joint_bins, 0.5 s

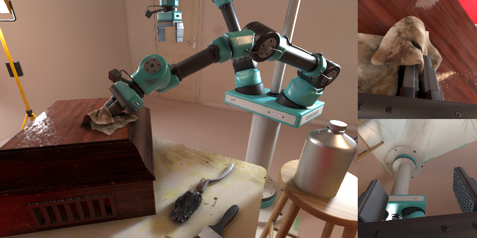R joints -20 27 87 -20 74 16, 616 -177 431, 0 0 -100, 18 -98 0, 94. L joints -14 70 50 -63 15 -107, 981 29 247, 81 -17 -57, 5 -93 36, 4. Camera 1115 573 471, -53 -73 -43, -81 59 -1

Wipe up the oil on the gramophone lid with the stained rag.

128 128 128 128 128 128 255 117 150 81 177 151 82 17
